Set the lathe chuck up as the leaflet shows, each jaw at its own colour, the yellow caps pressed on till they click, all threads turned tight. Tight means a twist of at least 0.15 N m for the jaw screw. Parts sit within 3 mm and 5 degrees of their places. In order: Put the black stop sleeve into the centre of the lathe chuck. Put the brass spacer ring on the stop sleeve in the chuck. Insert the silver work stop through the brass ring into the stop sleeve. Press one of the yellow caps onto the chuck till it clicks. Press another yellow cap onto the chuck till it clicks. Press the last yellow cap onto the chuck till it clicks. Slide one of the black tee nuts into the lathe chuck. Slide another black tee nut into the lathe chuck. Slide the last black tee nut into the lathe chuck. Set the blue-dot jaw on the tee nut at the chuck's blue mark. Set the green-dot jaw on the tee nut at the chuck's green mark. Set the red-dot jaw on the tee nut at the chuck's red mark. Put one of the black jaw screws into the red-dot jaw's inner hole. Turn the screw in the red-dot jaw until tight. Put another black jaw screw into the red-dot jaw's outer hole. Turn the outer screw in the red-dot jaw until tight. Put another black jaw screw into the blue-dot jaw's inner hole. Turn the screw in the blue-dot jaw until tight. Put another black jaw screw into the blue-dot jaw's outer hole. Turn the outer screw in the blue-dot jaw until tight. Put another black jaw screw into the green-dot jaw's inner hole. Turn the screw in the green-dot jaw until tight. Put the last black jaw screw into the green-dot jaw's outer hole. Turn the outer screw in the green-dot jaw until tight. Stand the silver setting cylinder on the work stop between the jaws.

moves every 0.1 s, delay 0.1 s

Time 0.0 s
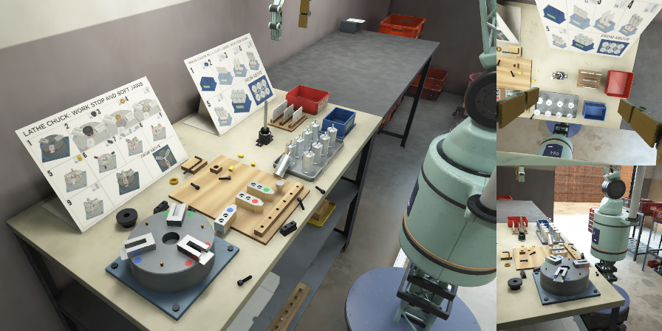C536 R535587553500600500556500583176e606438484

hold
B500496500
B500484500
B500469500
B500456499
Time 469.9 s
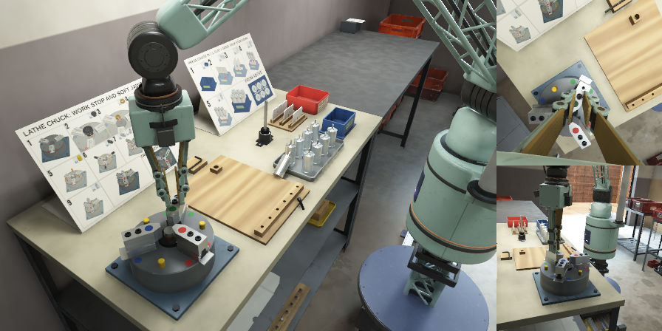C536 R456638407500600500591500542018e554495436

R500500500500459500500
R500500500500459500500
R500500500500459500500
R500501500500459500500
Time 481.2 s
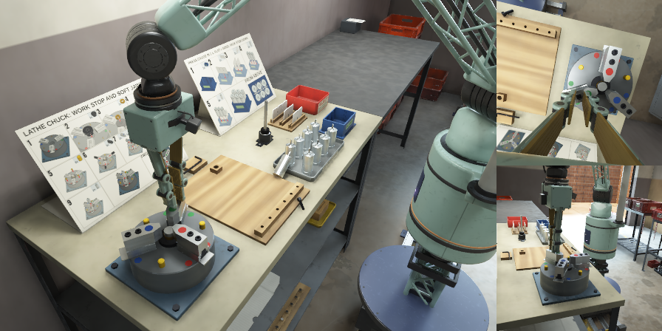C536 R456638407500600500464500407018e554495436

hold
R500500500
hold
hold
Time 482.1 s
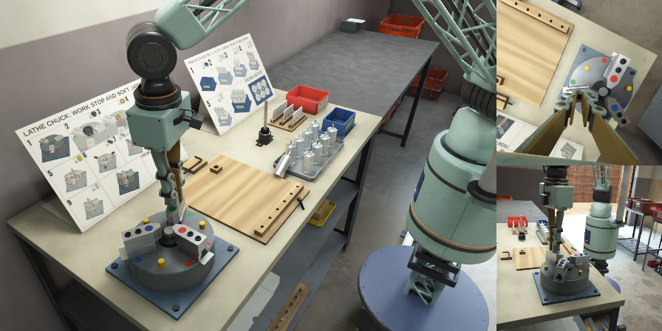C536 R456638407500600500471500404012e554495436

R500500500500525500500
R500500500500537500500
R500500500500541500500
R500500500500541500500
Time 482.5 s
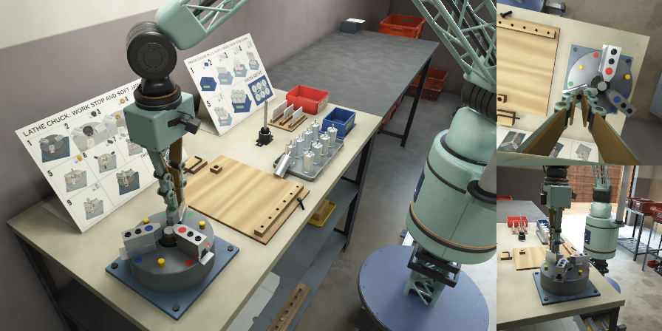C536 R456638407500600500437500422012e554495436

R500500500500541500500
R500500500500541500500
R500500500500541500500
R500500500500541500500
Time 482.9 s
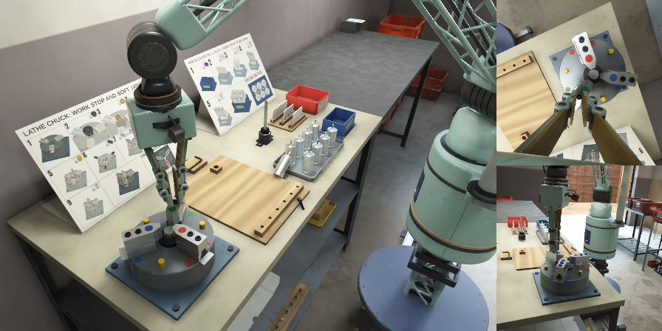C536 R456638407500600500404500472012e554495436

R500500500500541500500
R500500500500542500500
R500500500500541500500
R501500500500541500500
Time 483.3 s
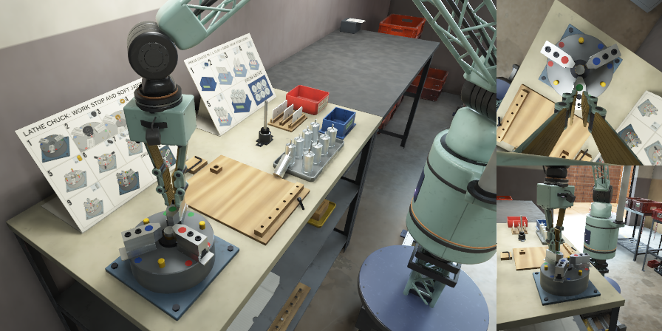C536 R456638407500600500405500532012e554495436

R501500500500541500500
R500500500500541500500
R500500500500541499500
R500499500500541499500
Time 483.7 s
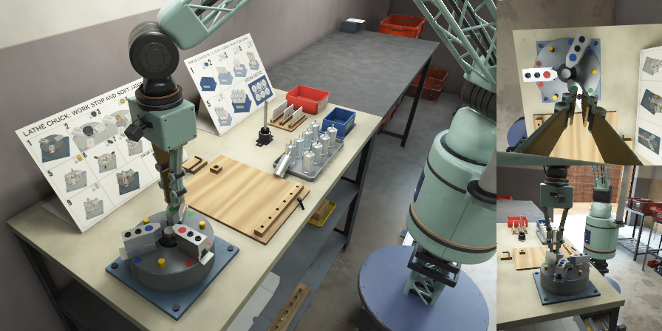C536 R456638407499600500440500580012e554495436

R500499500500541500500
R500499500500541500500
R500500500500541500500
R500500500500541500500
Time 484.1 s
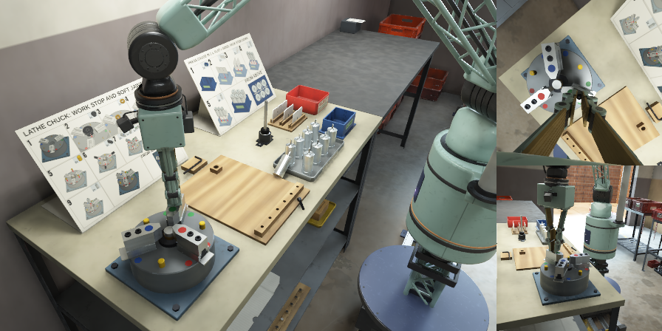C536 R456638407500600500488500599012e554495436

R500500500500542500500
R500499500500541500500
R500499500500541500500
R500499500500541500500
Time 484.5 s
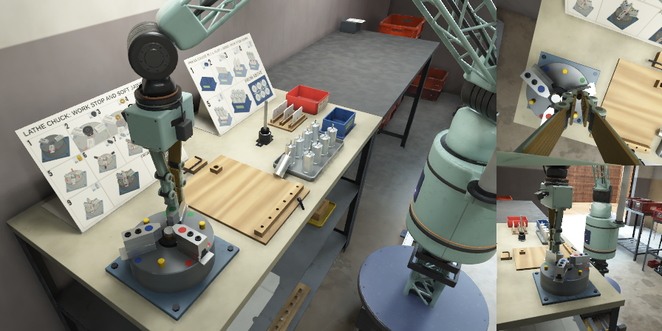C536 R456638407500600500553500585012e554495436

R500500500500541500500
R500499500500541500500
R500499500500541500500
R500499500500541500500
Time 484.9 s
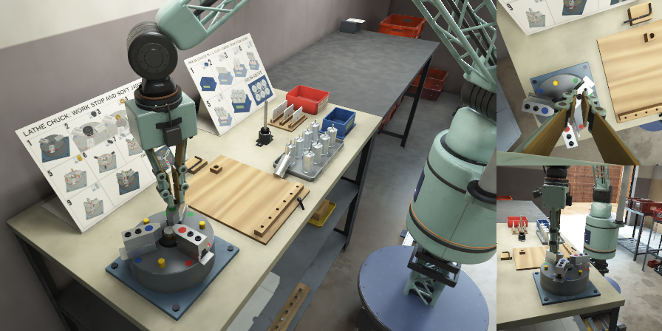C536 R456638407500600500592500539012e554495436

R500500500500541500500
R500500500500541500500
R500499500500541500500
R500499500500541500500
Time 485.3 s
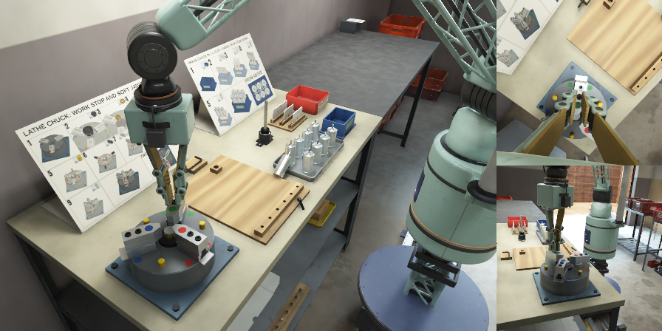C536 R456638407500600500598500480012e554495436

R501499500500541500500
R500499500500529500500
hold
R500499500500502500500
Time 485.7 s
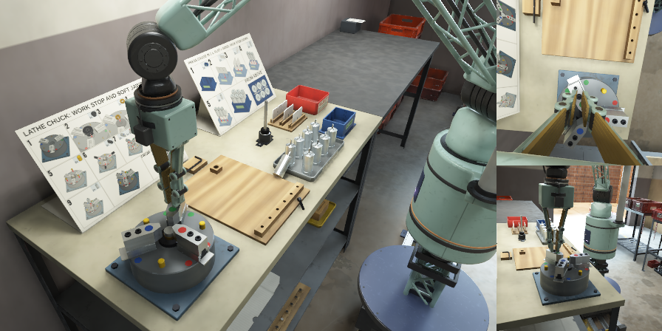C536 R456638407500600500577500437012e554495436

hold
R500499500500500500510
R500499500500500500506
hold
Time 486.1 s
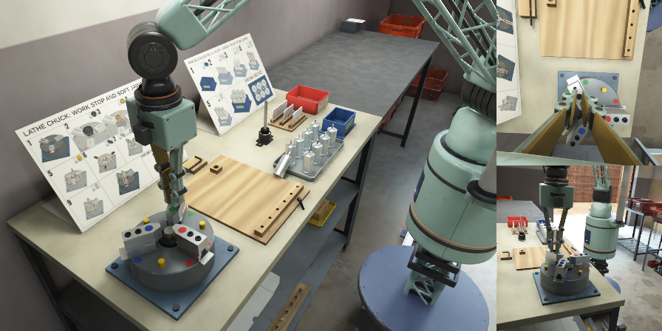C536 R456638407500600500577500436013e554495436

hold
hold
hold
hold
R500500500500488500500
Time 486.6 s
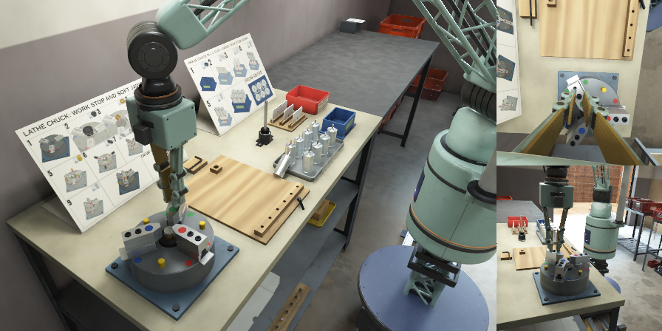C536 R456638407500600500577500436018e554495436

R500500500500472500500
R500500500500461500500
R500500500500459500500
R500500500500459500500
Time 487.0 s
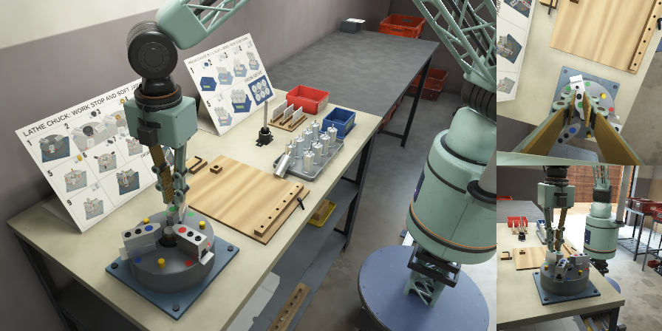C536 R456638407500600500594500466018e554495436

R500500500500459500500
R500500500500459500500
R500500500500459500500
R500500500500458500500
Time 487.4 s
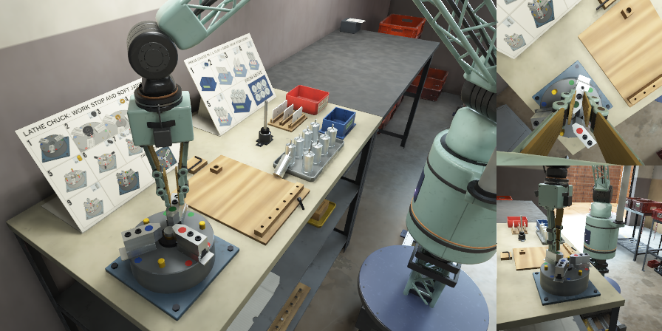C536 R456638407500600500595500532018e554495436

R500500500500459500500
R500500500500459500500
R500500500500459500500
R500500500500459500500
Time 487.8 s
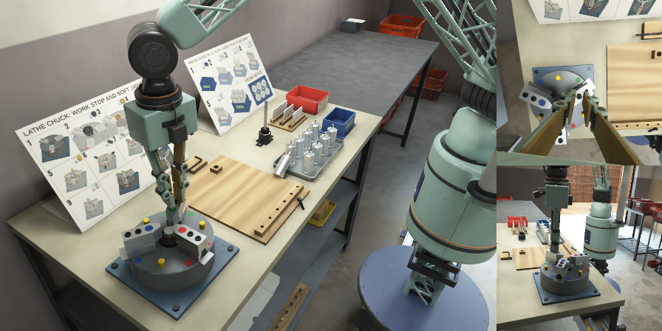C536 R456638407500600500559500580018e554495436

R500500500500459500500
R500500500500459500500
R500500500500459500500
R500500500500459500500
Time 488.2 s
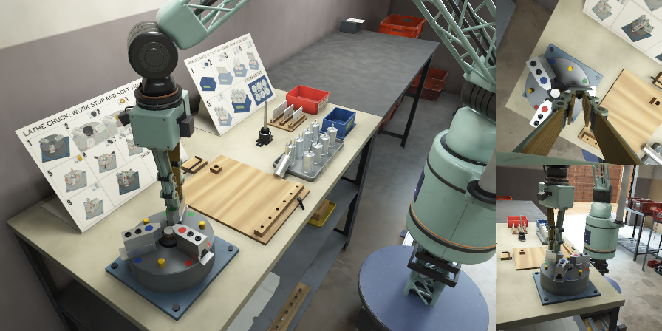C536 R456638407500600500503500600018e554495436

R500500500500459500500
R500500500500459500500
R500500500500459500500
R500500500500459500500
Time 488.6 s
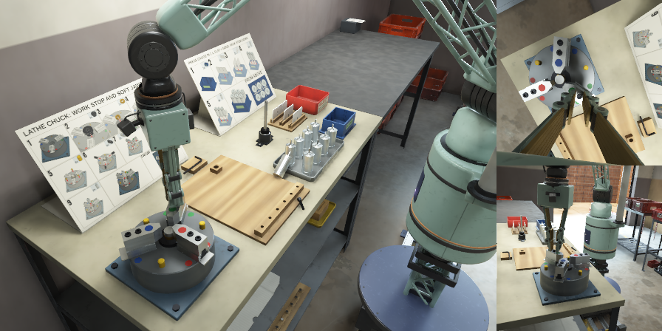C536 R456638407500600500446500584018e554495436

R500500500500459500500
R500500500500459500500
R500500500500459500500
R500500500500459500500
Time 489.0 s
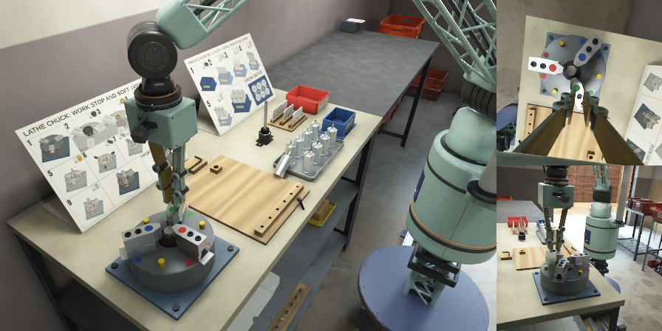C536 R456638407500600500408500539018e554495436

R500500500500459500500
R500500500500459500500
R500500500500459500500
R500500500500459500500
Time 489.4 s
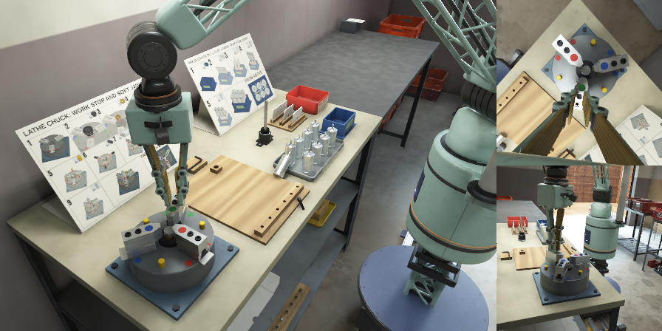C536 R456638407500600500402500479018e554495436

R500500500500459500500
R500500500500459500500
R500500500500459500500
R500500500500459500500
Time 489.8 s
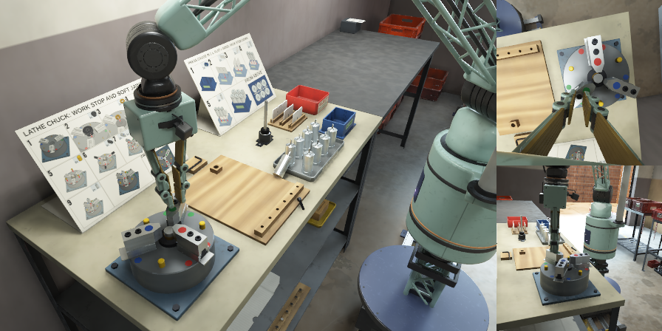C536 R456638407500600500431500428018e554495436

R500500500499461500500
R500500500499474500500
R500501500
R500501500
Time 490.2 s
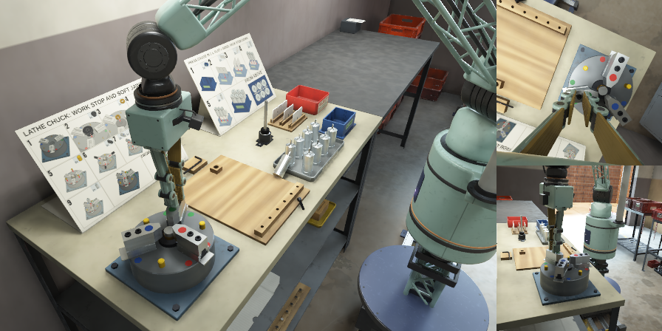C536 R456638407500600500470500404018e554495436

hold
hold
R500500500500500500482
hold
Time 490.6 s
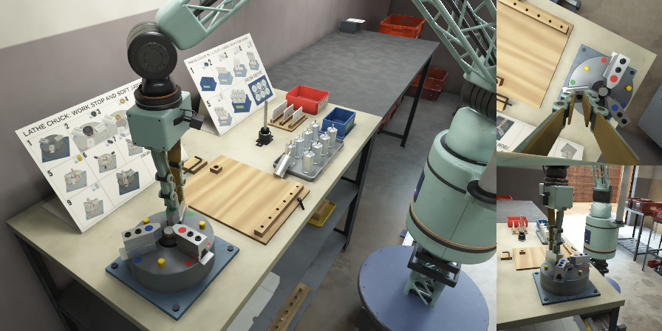C536 R456639407500600500470500405018e554495436

hold
hold
R500500500500502500500
R500500500500515500500
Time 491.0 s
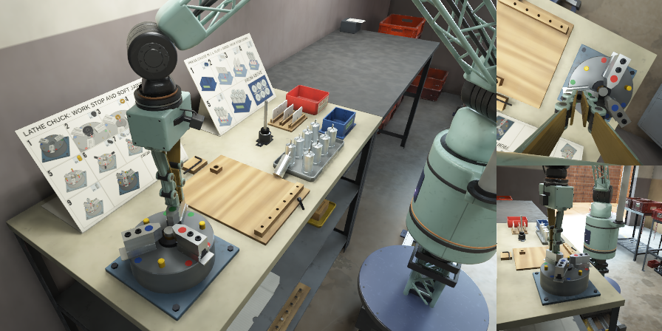C536 R456639407500600500469500405010e554495436

R500500500500531500500
R500500500500540500500
R500500500501541500500
R500500500501541500500
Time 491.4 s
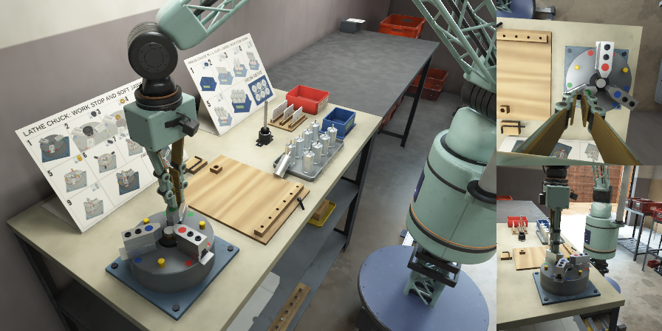C536 R456639407500600499432500427010e554495436

R500500500500541500500
R500500500500541500500
R500499500500541500500
R500499500500541500500
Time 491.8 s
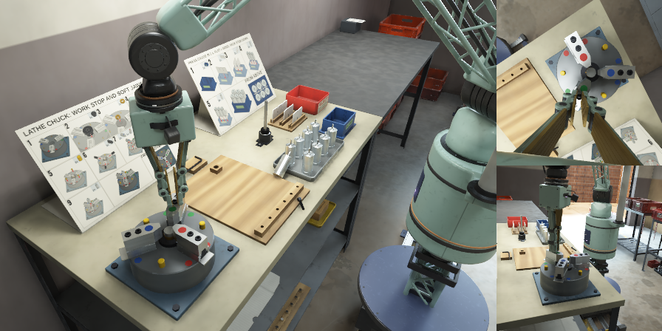C536 R456639407500600500401500486010e554495436

R500499500500541500500
R500499500500541500500
R500500500500541500500
R501499500500541500500
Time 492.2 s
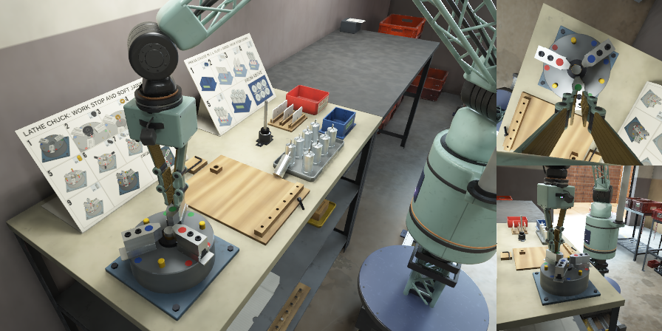C536 R456639407500600500411500545010e554495436

R501499500500541499500
R500499500500541499500
R500500500500541499500
R500500500500541500500
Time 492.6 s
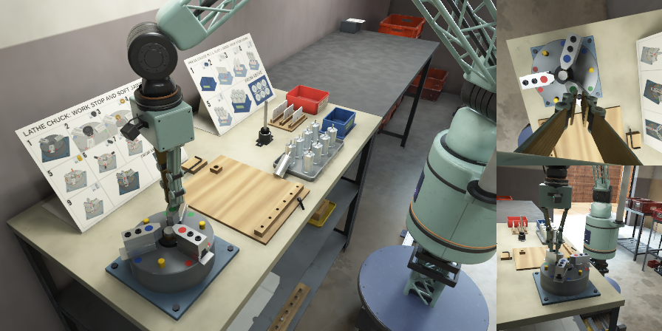C536 R456639407500600500451500587010e554495436

R501499500500541500500
R501499499500541500500
R500499500500541500500
R500499500500542500500
